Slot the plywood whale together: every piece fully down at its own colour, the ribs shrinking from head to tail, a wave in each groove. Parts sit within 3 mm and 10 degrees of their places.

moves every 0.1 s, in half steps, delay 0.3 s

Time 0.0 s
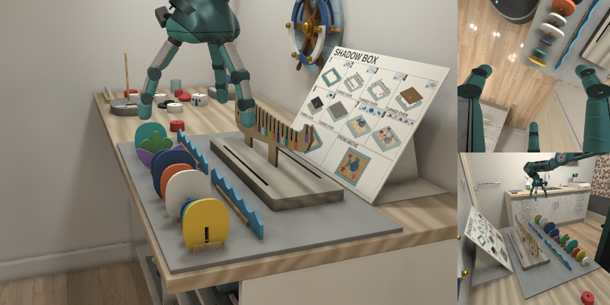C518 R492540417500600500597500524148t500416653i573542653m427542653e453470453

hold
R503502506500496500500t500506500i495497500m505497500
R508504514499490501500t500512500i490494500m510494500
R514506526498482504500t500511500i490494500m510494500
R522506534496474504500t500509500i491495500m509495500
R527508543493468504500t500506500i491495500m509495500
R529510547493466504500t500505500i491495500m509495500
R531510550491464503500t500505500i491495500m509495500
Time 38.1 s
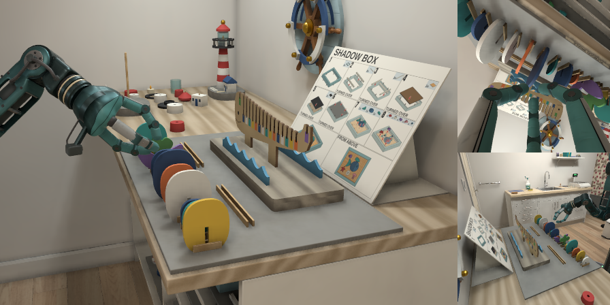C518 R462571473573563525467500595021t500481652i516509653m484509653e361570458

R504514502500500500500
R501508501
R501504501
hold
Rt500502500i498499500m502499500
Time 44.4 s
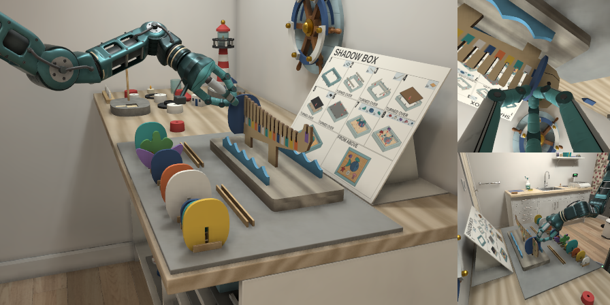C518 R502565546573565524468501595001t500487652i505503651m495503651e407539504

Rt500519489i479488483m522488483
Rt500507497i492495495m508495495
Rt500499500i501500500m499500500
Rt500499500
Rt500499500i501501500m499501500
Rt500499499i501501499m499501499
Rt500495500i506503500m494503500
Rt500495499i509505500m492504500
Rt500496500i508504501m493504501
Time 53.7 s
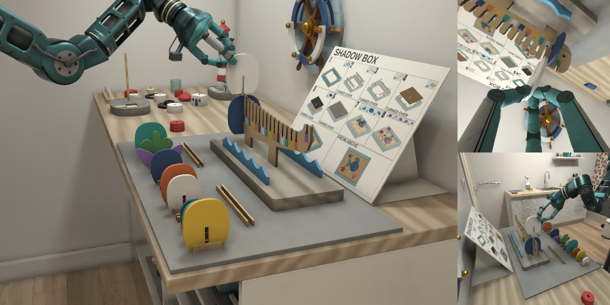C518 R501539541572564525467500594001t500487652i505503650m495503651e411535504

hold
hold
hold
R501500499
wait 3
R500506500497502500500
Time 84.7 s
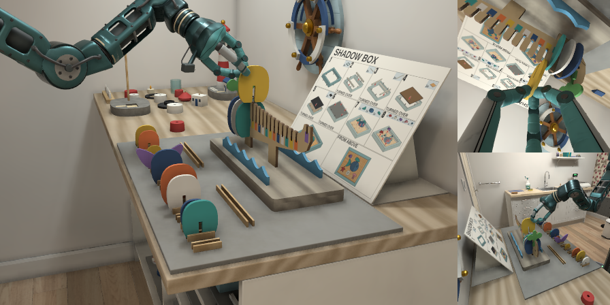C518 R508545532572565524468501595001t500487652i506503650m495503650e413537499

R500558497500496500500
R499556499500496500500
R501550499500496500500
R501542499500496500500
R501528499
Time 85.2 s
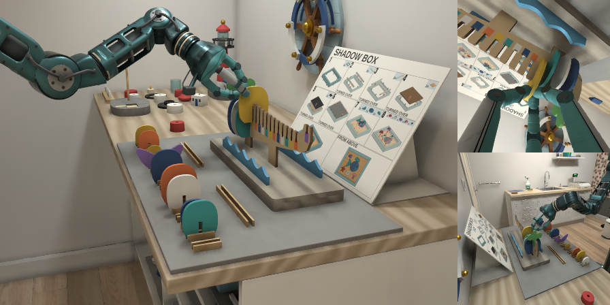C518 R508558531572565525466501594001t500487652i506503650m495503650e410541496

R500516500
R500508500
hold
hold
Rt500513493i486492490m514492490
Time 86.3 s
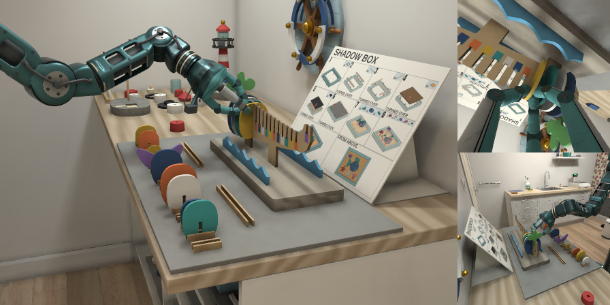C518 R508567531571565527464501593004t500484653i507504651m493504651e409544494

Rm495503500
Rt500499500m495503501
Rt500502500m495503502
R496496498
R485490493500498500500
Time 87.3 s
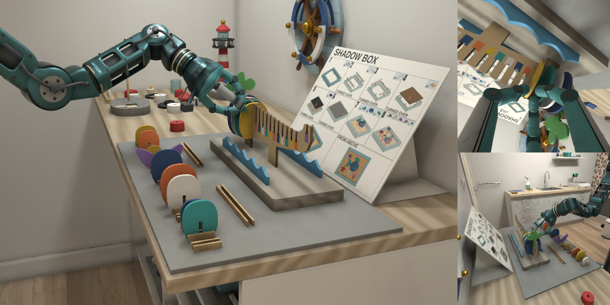C518 R505565529571565527463501593013t500483651i510506650m487507651e406547492

R448514408t500499500
R451516408501502499500
R451516408
R451516406500504500500
R452518407
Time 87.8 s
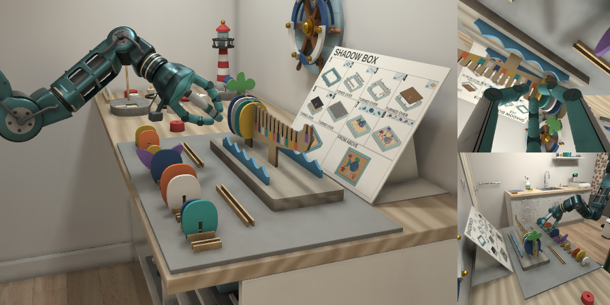C518 R490566509571565527464501593020t500482652i515509652m484509652e394560479

R452518407500502500500
R452518407500502500500
R455516413501502499500
R459514423
R467510440500502500500
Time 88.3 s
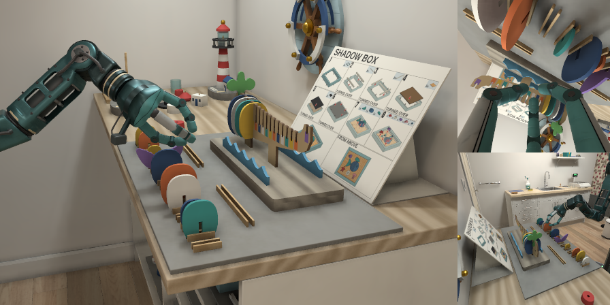C518 R477571484572564526466500594020t500481652i516509653m484509653e377568465

R478508460
R489506477
hold
hold
R500500500
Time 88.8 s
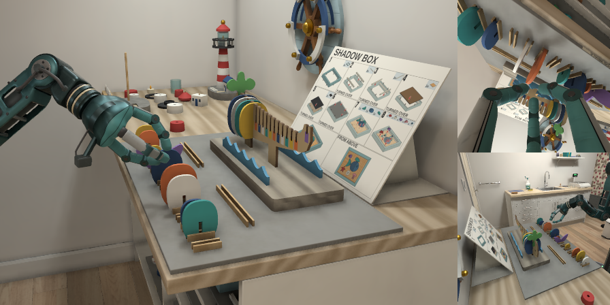C518 R467574466573564525467500594020t500481652i516509653m484509653e363570458

hold
R501506501
R506518503
R508526503t500501500i498499499m503499499
R508528503t500505498i494496497m507496497
R507524502t500501500i498499499m502499499
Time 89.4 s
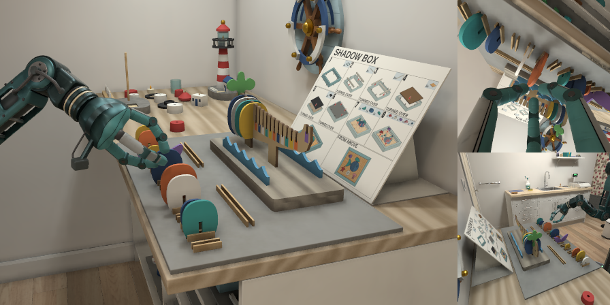C518 R467575465573564525467500594020t500481652i516509653m484509653e362570458

R507518502i501501501m498501501
R504512502t500499501
hold
hold
Rt500502500i498499500m502499500
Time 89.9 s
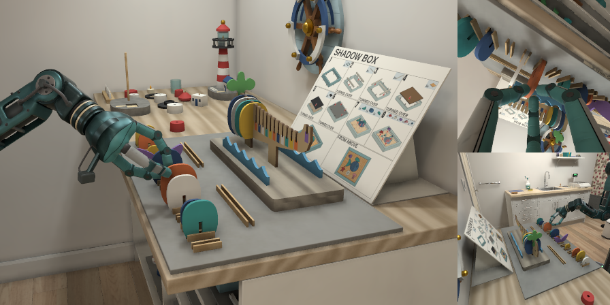C518 R469581465573564525467500594014t500483652i513507651m487507651e361570458

Rt500505500i496498500m504497500
hold
Rt500505500i496497500m505497500
Rt500499500i498499500m505497500
Ri500500499m506497499
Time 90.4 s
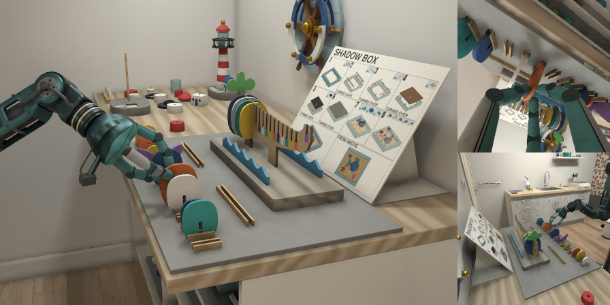C518 R469582465573564525467500594014t500485652i513508652m487508653e361570458

Rm506496499
Rt500508497i493496497m507496496
Rt500518491i481489489m516490488
Rt500526485i473484479m525485478
R500498500t500527483i474485479m527484476
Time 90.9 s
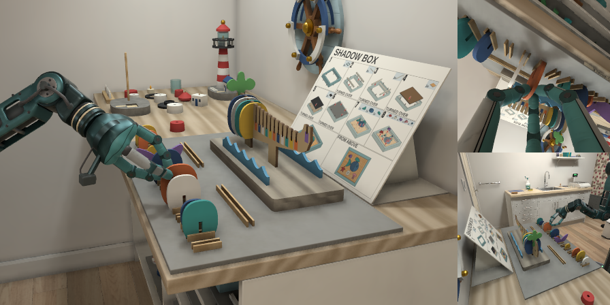C518 R469582465573564525467500594008t500484653i511506652m492504653e361570458

R503488500i476485480m526484477
R506474503i474485479m526484478
R511456512t500526484m525484478
R518442524
R529438544m527484476
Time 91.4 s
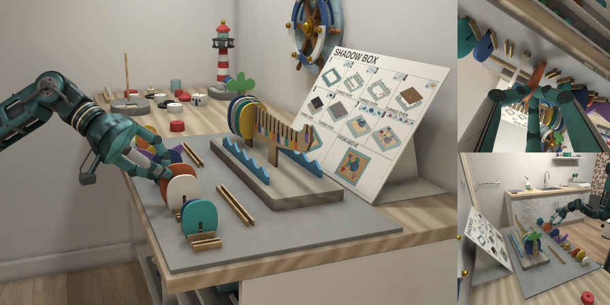C518 R469581465573564525467500595001t500487652i506503650m495503651e362570458

R538442563
R542450576
R544456580
R545458582
R545460582
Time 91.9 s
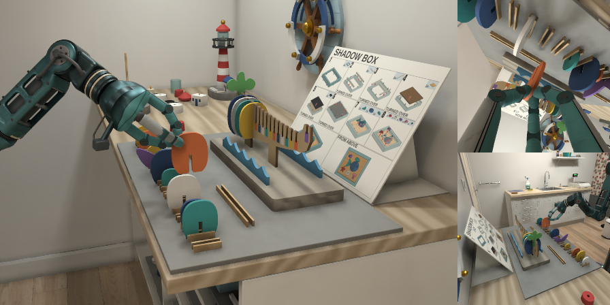C518 R475567474573564525467500595001t500487652i506503650m495503651e376569462

R545462582
R545462582
R546462583
R546464583
R548466582
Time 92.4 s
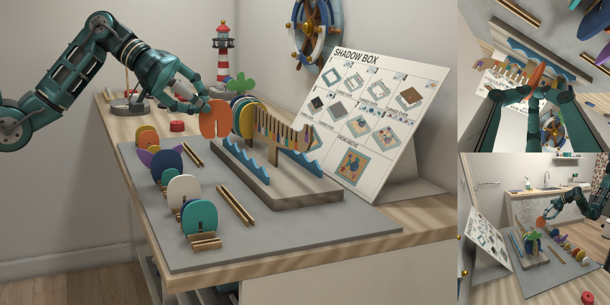C518 R488556496573564525467500595001t500487652i506503650m495503651e394561475

R549468577
R551474568500498500500
R547484555
R539494535501500501500
R528500518
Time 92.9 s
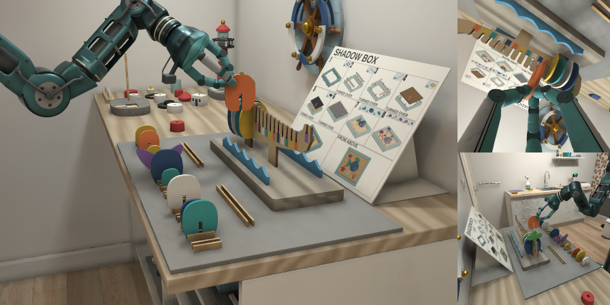C518 R501547518573564525467500595001t500487652i506503650m495503651e408547490

R515502505
hold
hold
hold
R497504500497502500500
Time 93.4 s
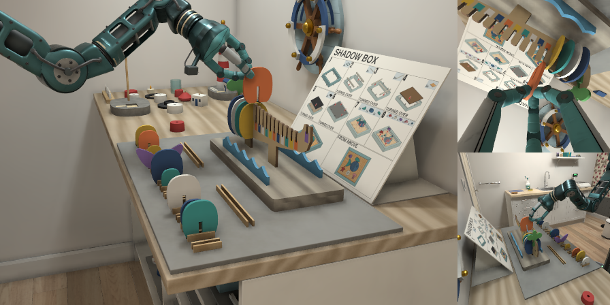C518 R510545527572565525467500594001t500487652i506503650m495503651e414538496

R496512501494502503500
R496522501
R500532500
R499544499
R500552497500498500500
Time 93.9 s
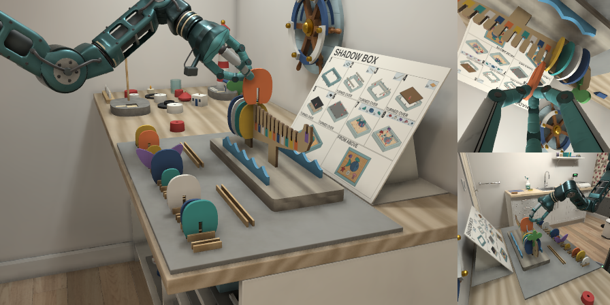C518 R510546527572566524468501595001t500487652i506503650m495503651e414538496

R500556497500496500500
R500554497500496500500
R501546499500496500500
R501540499500496500500i475485478
R501528499
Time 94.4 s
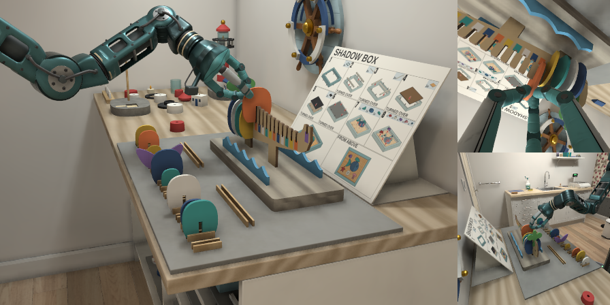C518 R510558526571566524466502594001t500487652i506503650m495503651e411542494

R500516500500498500500
R500506500
hold
hold
R500500500t500514493i486492490m515491489
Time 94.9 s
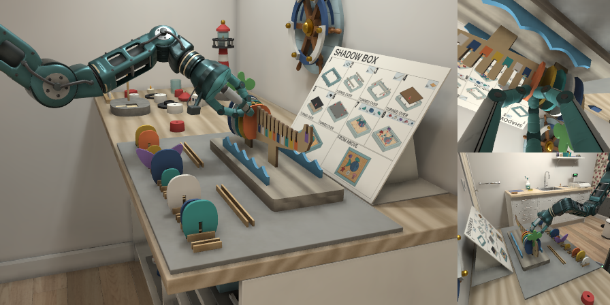C518 R510567526570566526464502593001t500487652i506503650m495503651e410545492

Rt500499500i499500500m501500500
Ri501500500m499500500
Rt500499500i501501500m499501500
Rt500499499i501501499m498501499
Rt500498499i502501499
Rt500495499i506503500m491505500
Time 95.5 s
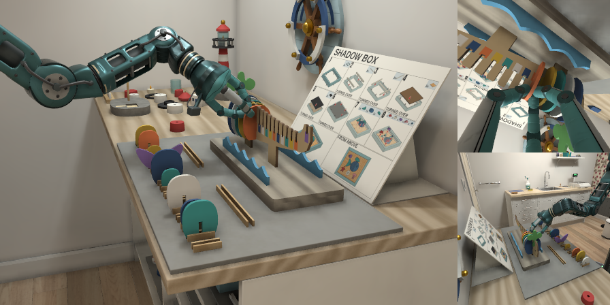C518 R510567526570566526464502593004t500484653i507504651m493504652e410545492

R500500500t500496500i507504502m489507501
Rt500499500m487507502
Rt500502501m488507503
R496498501t500502500i502501501m490506503
R486492497m491505503
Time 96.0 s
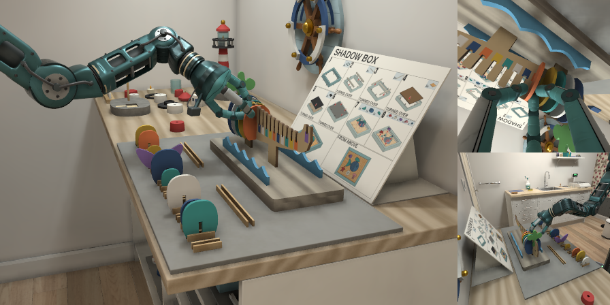C518 R510567526570566526464502593015t500479652i512507651m489506650e410545492

R471488489m493504503
R451490478m496502502
R434496463m503498500
R425504450501502499500m506497499
R421512443m506497499
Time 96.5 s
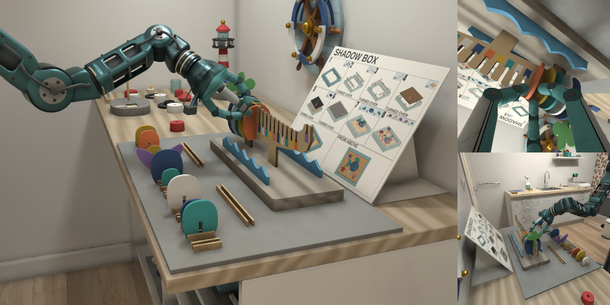C518 R507566524570566526464501593025t500481652i516509652m478513653e408547490

R421518440501502499500
R422520442501504499500
R423522443
R423522443501502499500
R422522442501502499500
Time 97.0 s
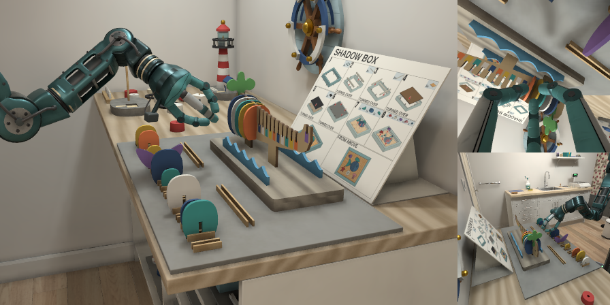C518 R487568512571565526465501593021t500481652i516509652m483510653e392561480

R428520445
R436518453500502500500
R448514464
R465510475
R482506487
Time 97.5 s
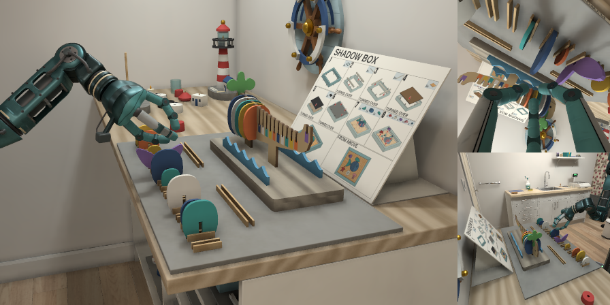C518 R466573497573564526467500594021t500481652i516509652m483510653e371569466

R494504494
hold
R500500500
hold
R501506501
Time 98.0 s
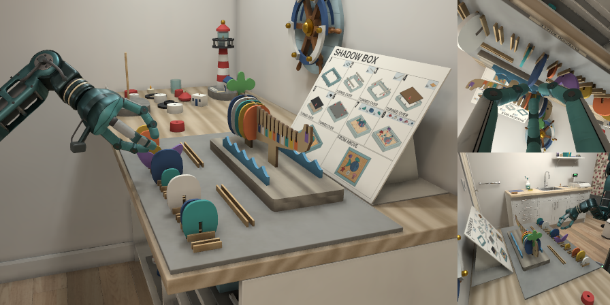C518 R458575491573564525467500594021t500481652i516509652m483510653e363570460

R506518503
R508526503t500501500i498499499m502499499
R508526503t500505498i493496497m507496497
R508522503t500501499i498499499m502499499
R507518502t500504499i495497498m505497498
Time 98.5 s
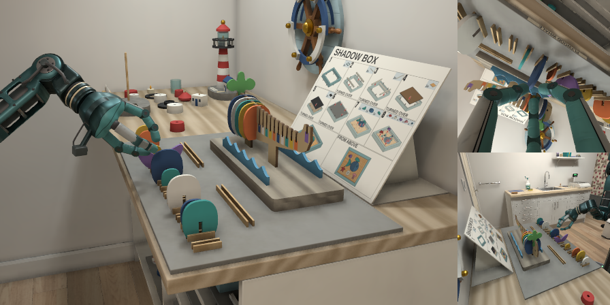C518 R459578491573564525467500594021t500481652i516509652m483510653e362570460

R504512502t500498502i503502502m498501502
hold
Rt500498501
Rt500503500i498499500m501499500
Rt500506500i496498500m504497500
